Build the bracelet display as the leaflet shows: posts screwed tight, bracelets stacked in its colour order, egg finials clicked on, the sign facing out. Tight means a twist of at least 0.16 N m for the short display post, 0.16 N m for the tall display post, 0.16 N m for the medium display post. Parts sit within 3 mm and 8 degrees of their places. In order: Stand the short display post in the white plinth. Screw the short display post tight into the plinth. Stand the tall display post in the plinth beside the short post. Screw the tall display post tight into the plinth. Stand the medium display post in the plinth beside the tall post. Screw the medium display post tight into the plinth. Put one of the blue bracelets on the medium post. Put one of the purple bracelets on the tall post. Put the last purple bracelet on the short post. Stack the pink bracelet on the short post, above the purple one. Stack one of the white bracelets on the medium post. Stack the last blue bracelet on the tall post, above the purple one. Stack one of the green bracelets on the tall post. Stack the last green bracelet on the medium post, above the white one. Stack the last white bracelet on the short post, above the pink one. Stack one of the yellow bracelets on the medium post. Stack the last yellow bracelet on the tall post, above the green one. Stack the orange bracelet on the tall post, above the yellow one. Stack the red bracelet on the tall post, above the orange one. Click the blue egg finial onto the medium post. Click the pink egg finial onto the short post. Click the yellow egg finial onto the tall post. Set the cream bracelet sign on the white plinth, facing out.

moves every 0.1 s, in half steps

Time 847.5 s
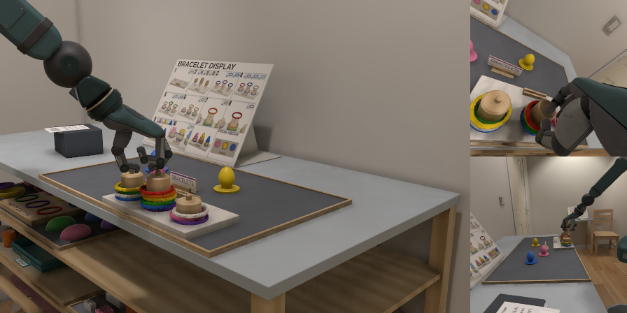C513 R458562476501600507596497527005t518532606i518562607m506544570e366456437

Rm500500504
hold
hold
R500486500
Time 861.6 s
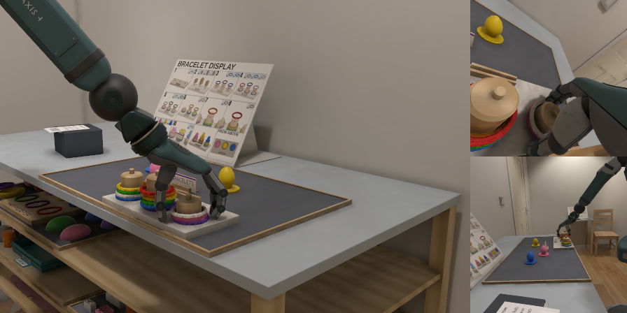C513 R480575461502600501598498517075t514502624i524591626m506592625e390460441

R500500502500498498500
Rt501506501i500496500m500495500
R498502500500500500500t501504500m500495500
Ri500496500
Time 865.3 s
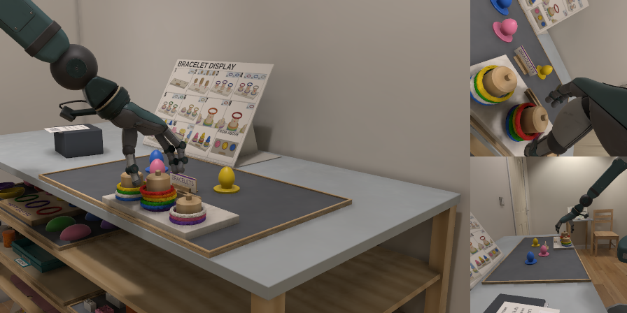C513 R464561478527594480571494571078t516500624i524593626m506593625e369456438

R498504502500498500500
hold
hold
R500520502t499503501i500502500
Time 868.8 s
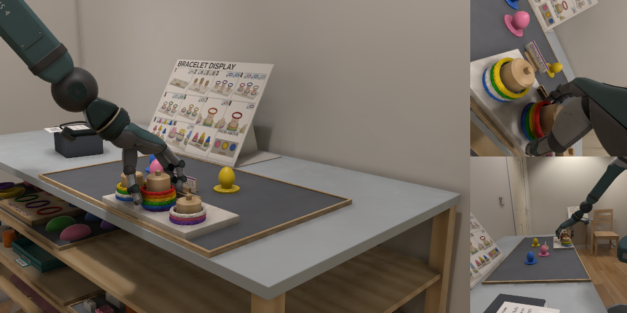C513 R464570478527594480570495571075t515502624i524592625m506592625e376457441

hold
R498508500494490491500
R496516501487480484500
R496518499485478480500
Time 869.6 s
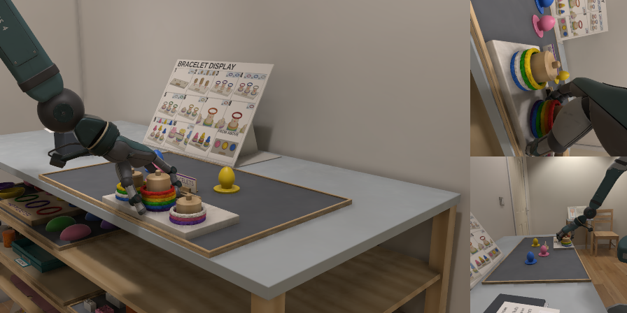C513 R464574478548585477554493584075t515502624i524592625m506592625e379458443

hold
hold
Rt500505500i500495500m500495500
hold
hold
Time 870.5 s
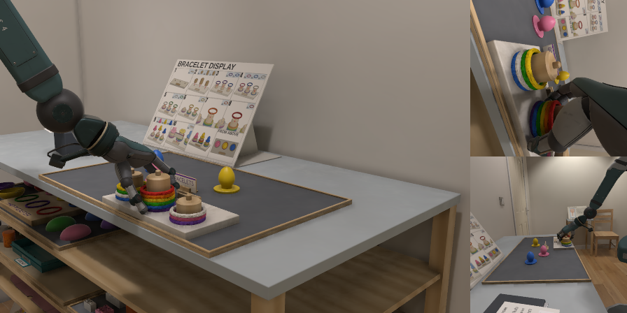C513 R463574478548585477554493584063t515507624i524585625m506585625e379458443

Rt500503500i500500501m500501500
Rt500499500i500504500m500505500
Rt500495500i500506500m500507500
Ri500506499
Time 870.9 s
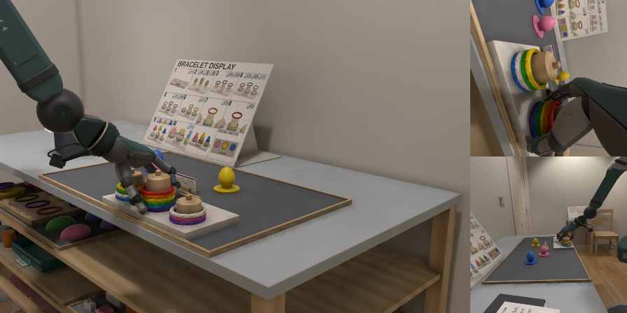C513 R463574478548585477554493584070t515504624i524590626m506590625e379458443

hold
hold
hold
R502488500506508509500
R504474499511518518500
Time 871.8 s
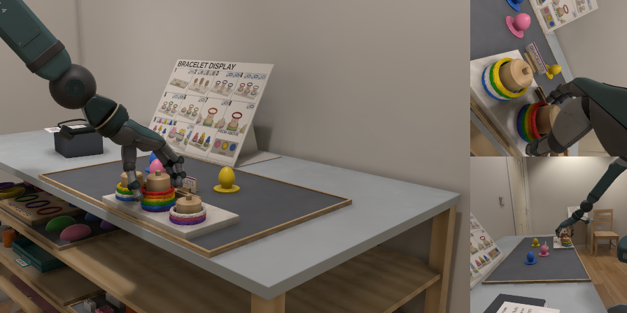C513 R464568478529594480569494573075t515502624i524592625m506591625e374457441

R500494500503504504500
R500498500
hold
Rt500505500i500495500m500495500
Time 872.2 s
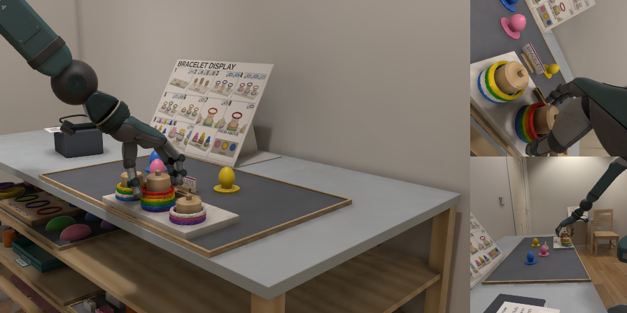C513 R464567478527594480570495571074t515502624i524592625m506591625e374457440

hold
Rt500502500i500497500m500499500
Rt500507500i500495501m500497500
Rt500499500i500499500m500499500
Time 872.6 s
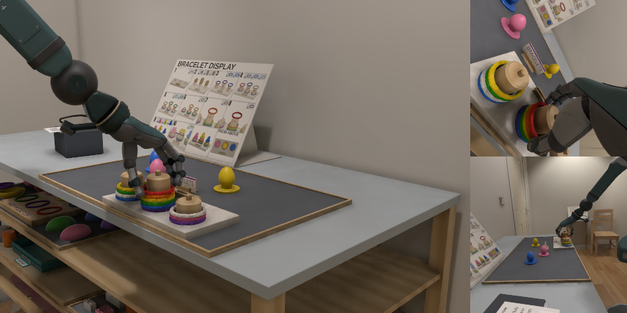C513 R464567478527594480570495571063t515508625i523586625m506587625e374457440

Ri500501500m500501500
Rt500495500i500505500m500504500
Rt500495500i500505500m500505500
Ri500504500
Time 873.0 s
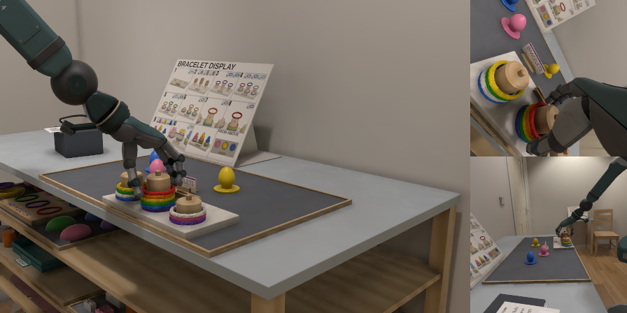C513 R464567478527594480570495571072t515503625i524590625m506591625e374457440

hold
hold
hold
R500518500
R500534500
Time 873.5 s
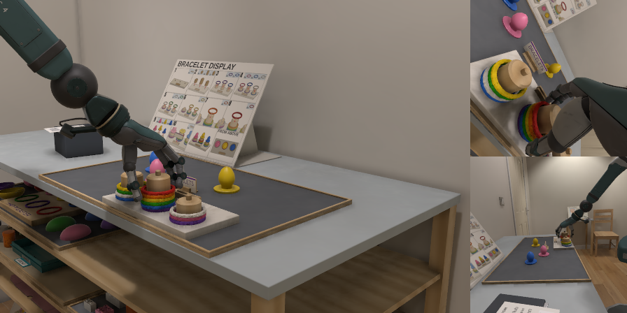C513 R464570478527594480570495571075t515502625i524592625m506592625e375457441

R500530500
R500516500
R500508500
R500504500
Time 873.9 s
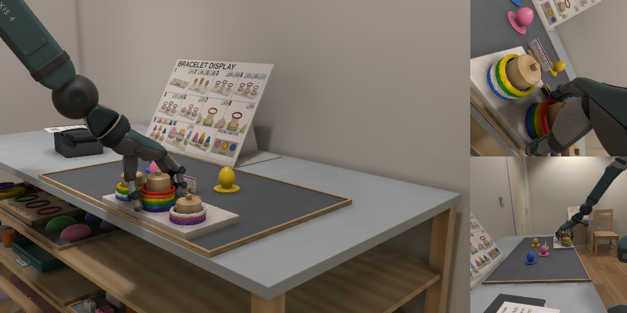C513 R464573478527594480570495571075t515502625i524592625m506592625e379457443

hold
Rt500504500i500495500m500495500
hold
Rt500504500
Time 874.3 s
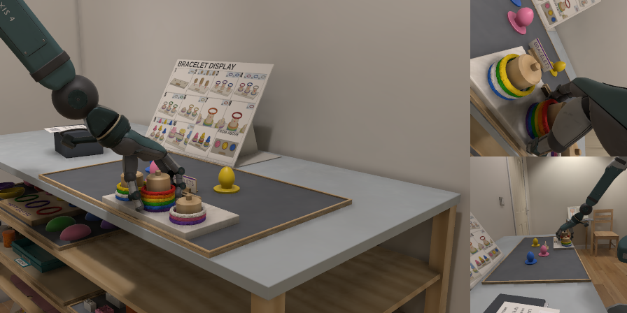C513 R464573478527594480570495571067t515505625i524587625m506587625e379457443

Rm500499500
Rt500504500i500498500m500498500
Rt500502500i500499500m501500500
Rt500498500i500503500m500503500
Rt500494500i500506500m500505500
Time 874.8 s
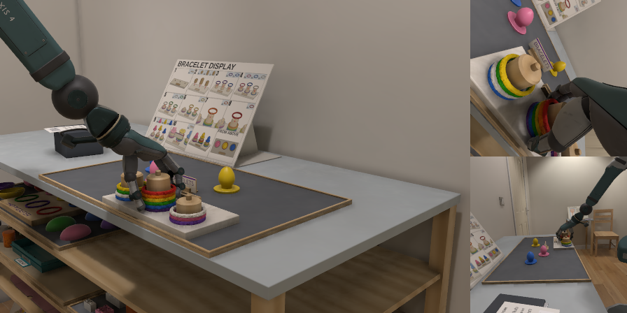C513 R464573478527594480570495571065t515507625i524586625m507587625e379457443

Rm500505500
hold
hold
hold
hold
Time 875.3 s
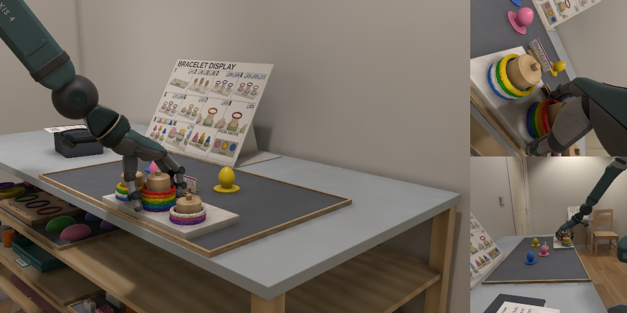C513 R464573478527594480570495571075t515502625i524592625m507592625e379457443

R500486500
R500470500
R500456500
R500450502t500505500i500494500m500494500
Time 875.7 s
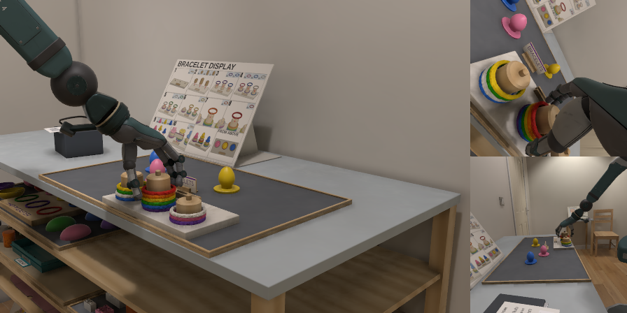C513 R464566478527594480570494571075t515502625i524591625m507592625e374457441

R497444521502498502500t500511500i500487500m500488500
R495444543505494503500t500511500m500488500
R491456570505492507500t500509500i500495500m500495500
R488472589507492509500t500503500i500497500m500497500
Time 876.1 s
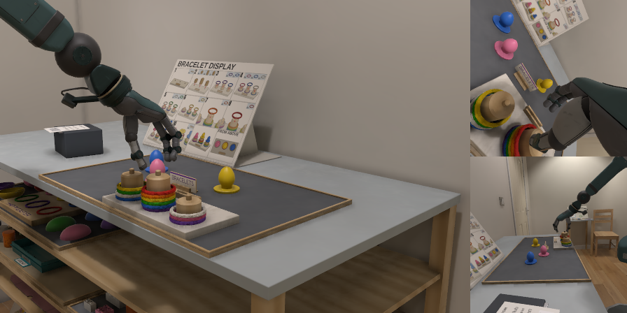C513 R462556489525596485567495574052t515514625i524580625m507580625e368456439

R487484599510492511500t500502500m500498500
R486490605510492511500t501505500i500496500m500496500
R484498606508492511500t500501500i500499500m500499500
R483502608508492511500i500501500
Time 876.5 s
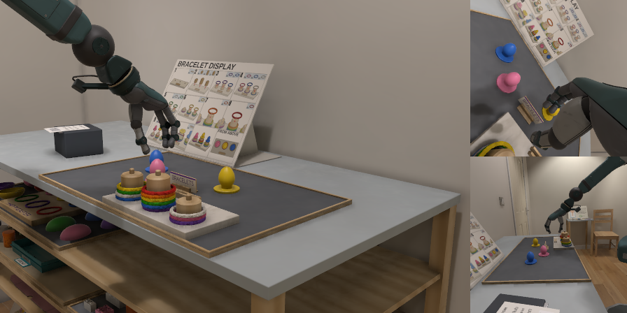C513 R459554511518598491563496578046t515516625i524577625m507578625e374457444

R483506608508494511500
R482508606508494511500i500501500
R483512608508496511500
R485514608508496511500
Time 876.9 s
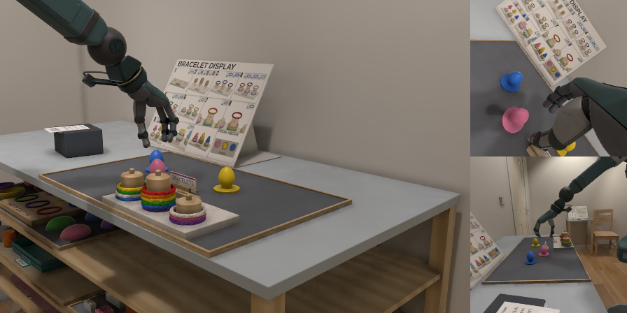C513 R456556533510599496560497580048t515515625i524578625m507578625e382460454

R484516604506498509500
R484520602506498511500
R485524596506500509500
R487526583505500507500
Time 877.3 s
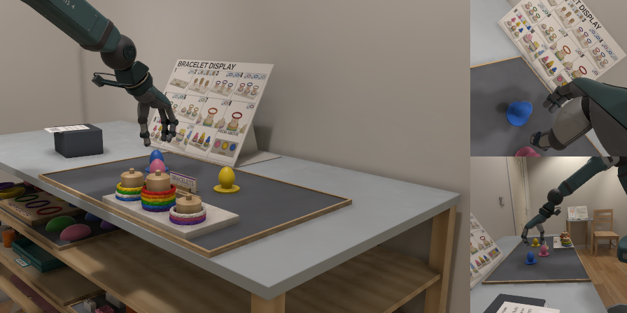C513 R453560554502600499560499580048t515515625i524578625m507578625e388466467

R489524560503500506500
R492522538503500504500
R495514517
hold
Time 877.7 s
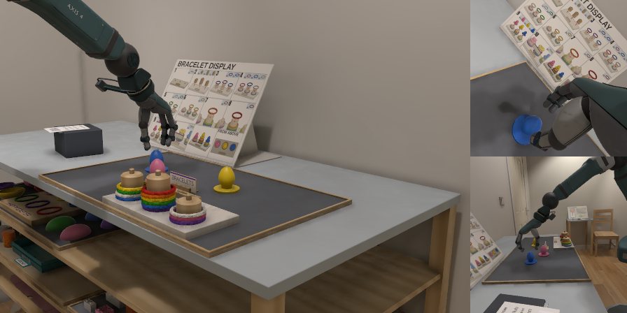C513 R452564561500600500560500580048t515515625i524578625m507578625e391469473

hold
hold
R500516502
R500534500
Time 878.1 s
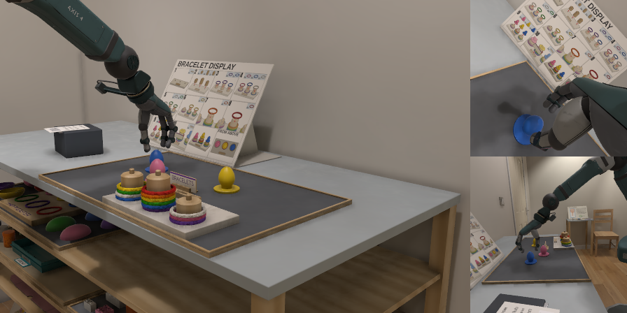C513 R452566561500600500560500580048t515515625i524578625m507578625e391470474

R500548500
R500552500
R500542500
R500526500
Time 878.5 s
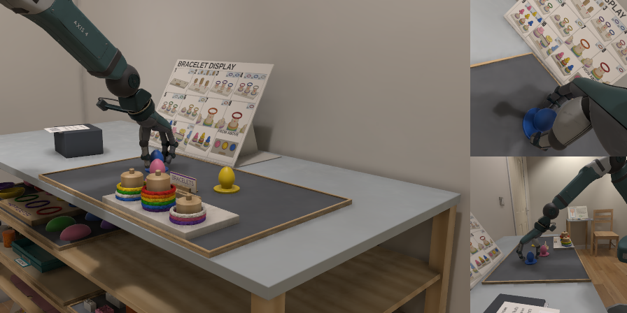C513 R452576561500600500560500580048t515515625i524578625m507578625e394473477

R500512498
hold
hold
Rt500506500i500495500m500495500
hold
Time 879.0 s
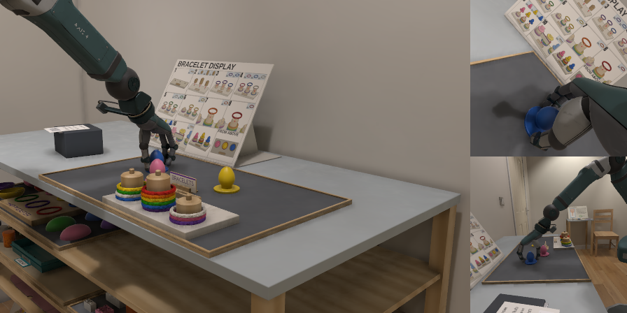C513 R452577561500600500560500580046t515516625i524577625m507577625e394473478

Ri500495500m500495500
Rt500505500i500495500m500495500
Rt500505500i500495500m500495500
Rt500505500i500495500m500495500
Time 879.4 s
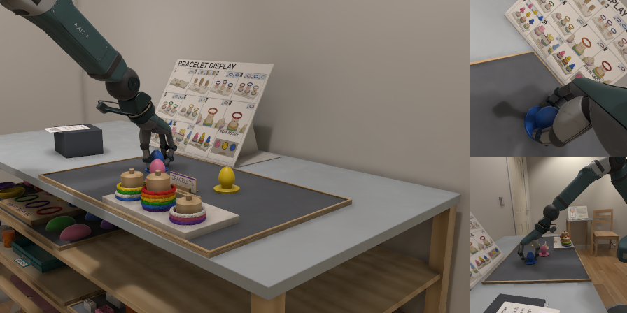C513 R452577561500600500560500580032t515523625i524570625m507570625e394473478

Rt500505500i500495500m500495500
Rt500505500i500495500m500495500
Rt500501500i500499500m500495500
Rt500505499i500498500m500499500
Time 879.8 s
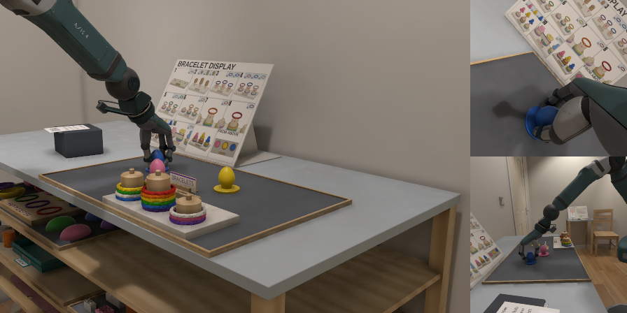C513 R452577561500600500560500580025t515526625i524566626m507565626e394473478

Rt501513496i499495498m500496498
Rt502520494i499491497m499493496
Rt502520494i499490497m499491496
Rt501519494i499490497
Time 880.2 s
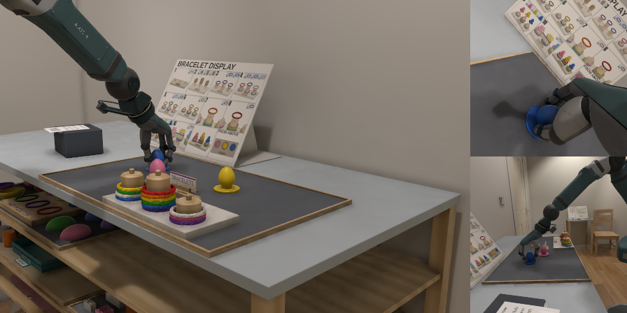C513 R452577561500600500560500580022t516529624i524566625m506565625e394473478

hold
hold
R501474494500502500500
R499448484
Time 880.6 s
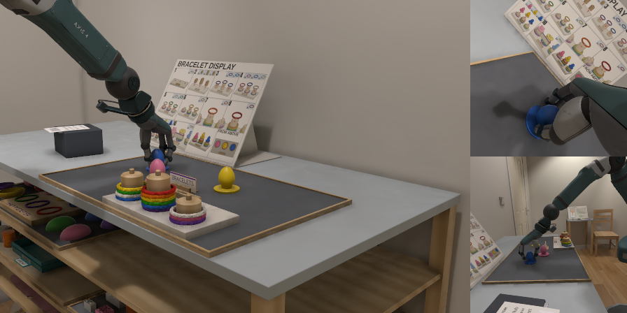C513 R452575561500600500560500580021t515529624i524566625m506565625e394473477

R497434456500504500500
R497436432500508500500
R496444413500510500500
R495454406498512500500
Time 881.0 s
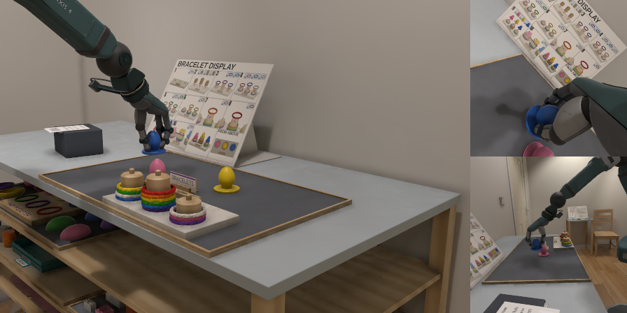C513 R451562548501600501564499577021t515529624i524566625m506565625e387464464

R496464401498514502500
R498472397498514500500
R497476393498516500500
R497480393498516500500
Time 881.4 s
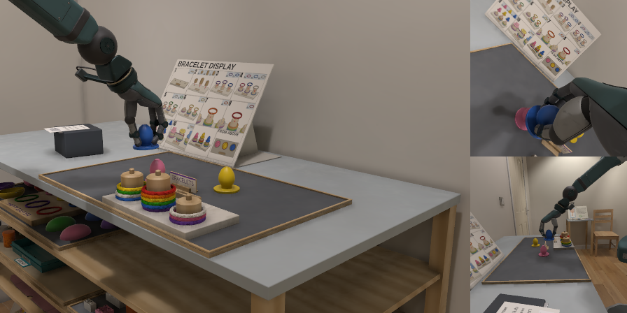C513 R450555526500600501572499569021t515529624i524566625m506565625e377458450

R497488393498518500500
R499494393498520500500
R498498399498520500500
R500504411498518500500
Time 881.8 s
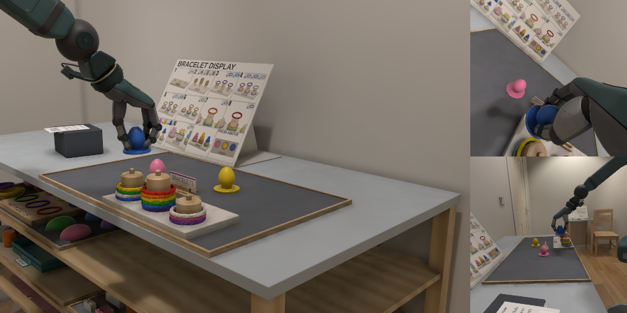C513 R449553505500600501581499559021t515529624i524566625m506565625e367456439

R501512433498514500500
R503516455498508500500
R502512477
hold
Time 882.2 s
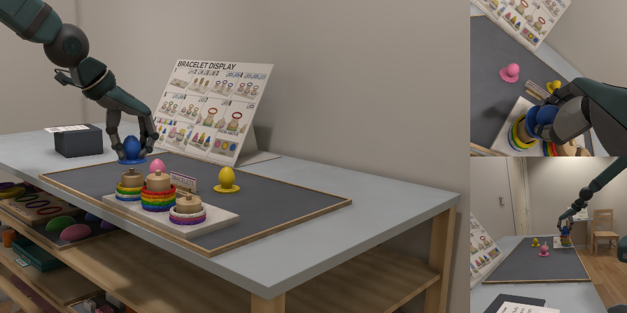C513 R449555495501600501585499553021t515529624i524566625m506565625e363456436

hold
hold
hold
hold
R499508496
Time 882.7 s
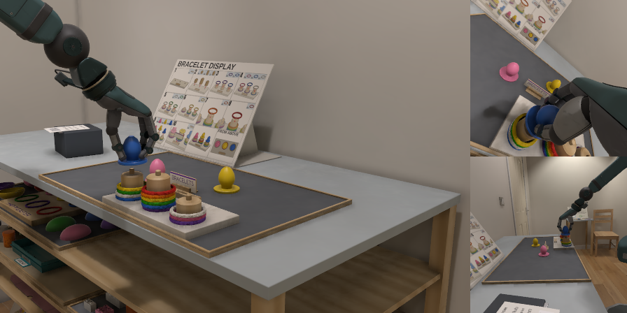C513 R449556495501600500585499553021t515529624i524566625m506565625e364456436

R497516494500502500500
R497518496i498489497
R500514498
R500514500
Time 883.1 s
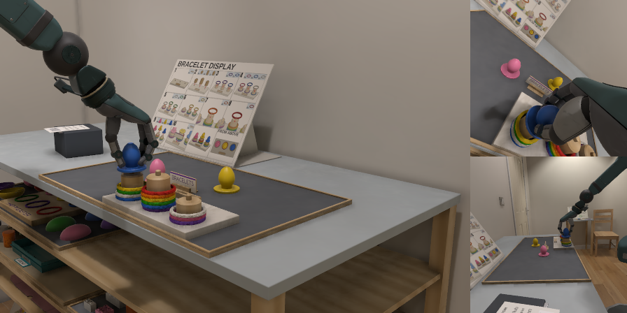C513 R449559494500600500585499553021t515529624i524566625m506564625e365456437

R500514500
R500510500
R500504500
hold
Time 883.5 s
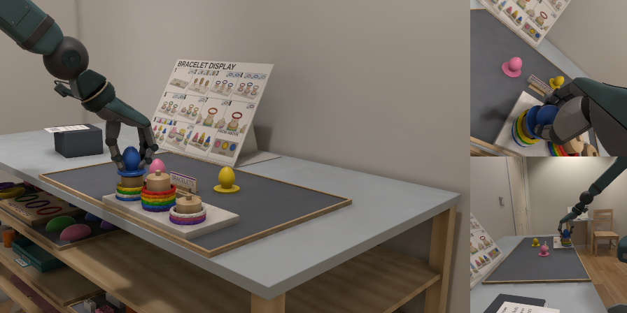C513 R449561494500600501585500553021t515529624i524566625m506564625e366456438

hold
R500506500
R500510498
R500512498
R500516498
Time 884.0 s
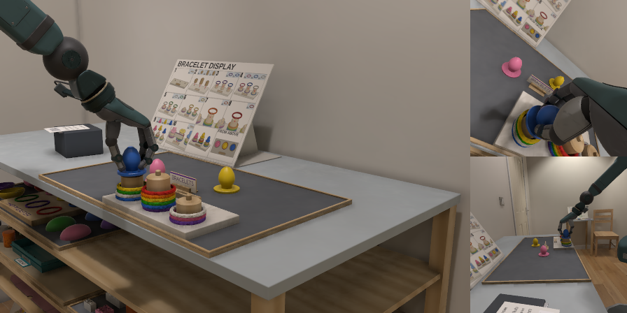C513 R449561494501600501585499553021t515529624i524566625m506564625e366456438

R500518498
R502518498i499491498
hold
hold
R500512498
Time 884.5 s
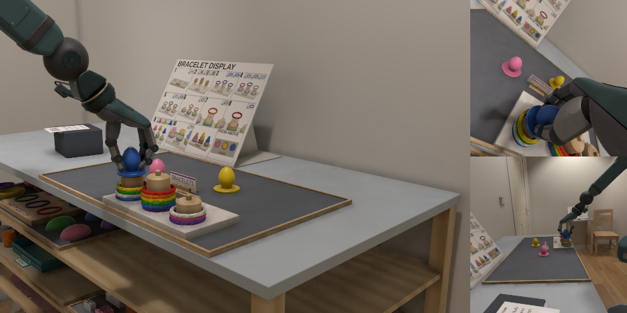C513 R449561494500600501585499553021t515529624i524566625m506564625e367456438

R500506498
R500500498
R500496500
hold
hold
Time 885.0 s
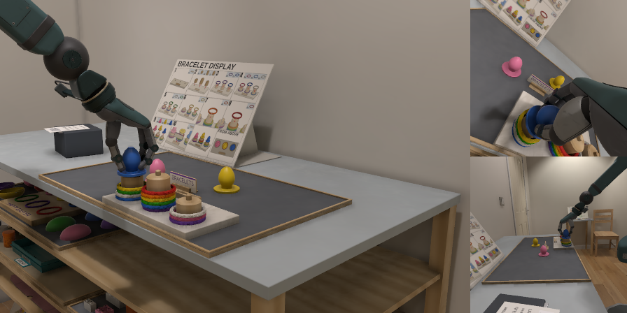C513 R449561494500600500585500553021t515529624i524566625m506565625e366456438

R500498500t501514496i499493498m500494497
R500496500t500505499i500498499m500498499
R500482500t500499500i500501500m500501500
R500462500t500497500i500503500m500503500
R500438500500500500500t500496500i500504500m500504500
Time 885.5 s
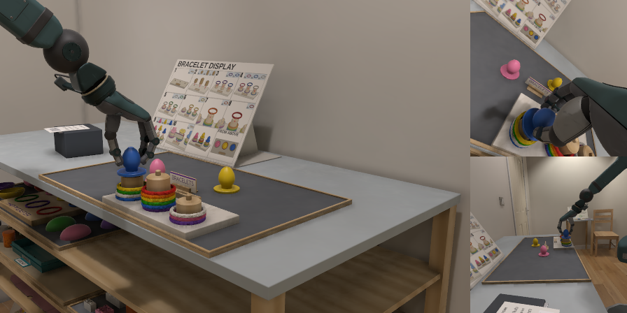C513 R449556494500600500585500553030t515524624i525570626m506569626e364456437

R501432504t500490500i499510500m500510499
R504454526500494500500
R508482553498488500500t500493500i499506500m501507500
R514506573498486500500
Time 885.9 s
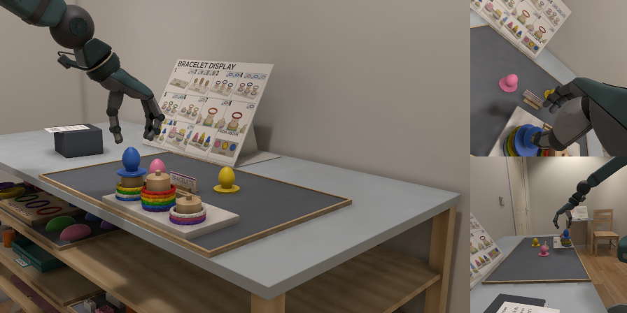C513 R450548502500600500582500558048t515516624i524579626m506578625e363456436

R513518583500486500500
R512524587502486500500
R512528585502486500500
R514534585502488500500
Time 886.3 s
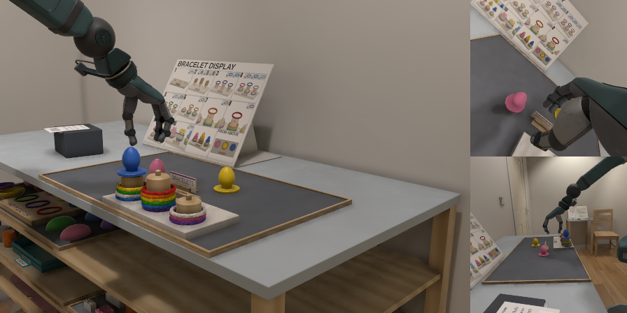C513 R454553519500600500575500566048t515516624i524578625m507578625e375457446

R511536583502488500500
R510538575502490500500
R508538564502492500500
R505534544
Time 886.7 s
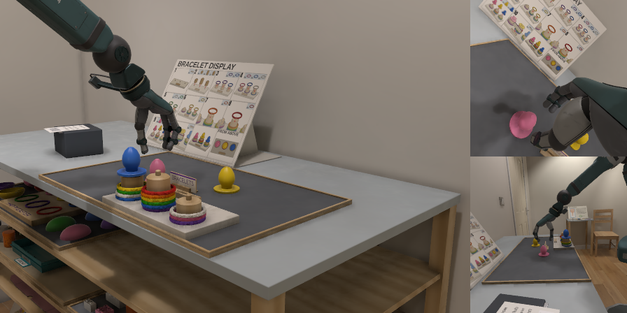C513 R456561534500600500571501571048t515516624i524578625m507578625e385461457

R502528524502496500500
R500514510
R499504504
R498500500500500500500
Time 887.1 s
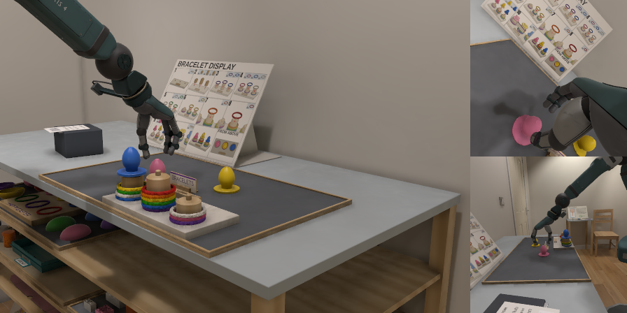C513 R456564536500600500570500572048t515516624i524578625m507578625e387463460

hold
R500504500
R500518500
R500534498
R500546498
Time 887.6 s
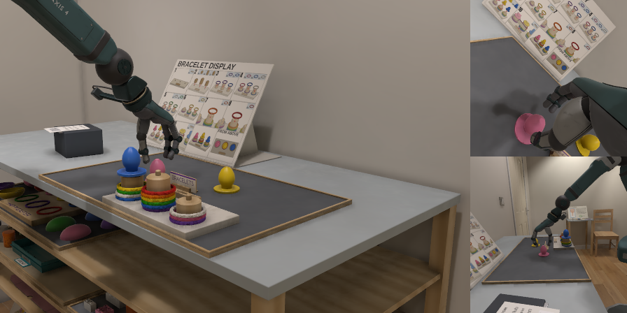C513 R456568536500600500570500572048t515516624i524578625m507578625e388464462

R500552500
R500542500
R500526500
R500512498
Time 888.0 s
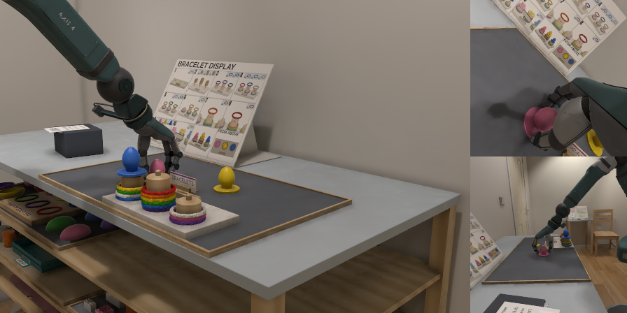C513 R456576536500600500570500572048t515516624i524578625m507578625e392466465

hold
hold
Rt500505500i500495500m500495500
hold
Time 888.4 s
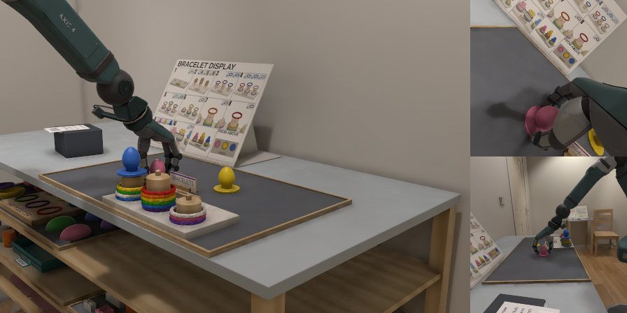C513 R456577536500600500570500572043t515518624i524576626m507576625e392466465

Rt500505500i500495500m500495500
Rt500504500i500495500m500495500
Rt500504500i500495500m500495500
Rt500504500i500495500m500495500
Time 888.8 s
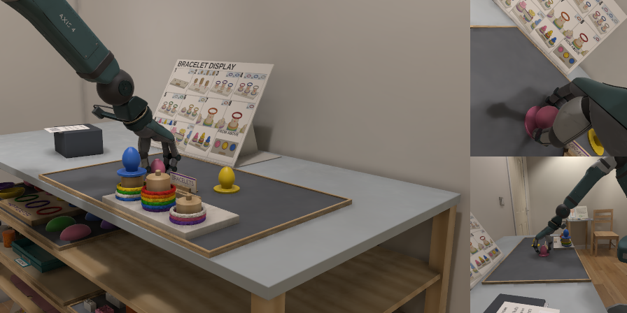C513 R456577536500600500570500572032t515523624i524570626m507570625e392466465

Rt500504500i500495500m500495500
Rt500504500i500495500m500495500
Rt500504500i500494500m500495500
Rt500501500i500499500m500499500
